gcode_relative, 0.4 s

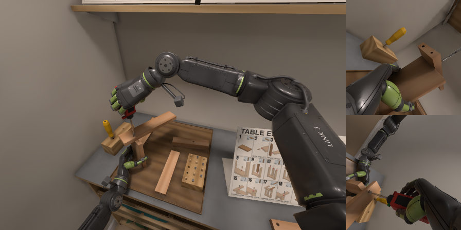R 551 48 348, 61 31 -73, -51 86 -6, 36, tips 14 20 124, 23 70 125, 3 70 125, -14 70 121, -27 69 109. L 557 41 82, 47 -88 10, -88 -47 -1, 82, tips 14 0 124, 21 -104 124, 3 -89 126, -13 -94 122, -28 -102 104. Base. Head -13 38. Camera 107 -19 636, 77 -17 -61, -22 -98 0

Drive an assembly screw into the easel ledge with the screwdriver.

T1 G91 G1 X0.3 Y0.1 Z-2.6 A0.0 B0.0 C0.0 S20.4
T2 G91 G1 X0.0 Y0.0 Z0.0 A0.0 B0.0 C0.0 S66.8
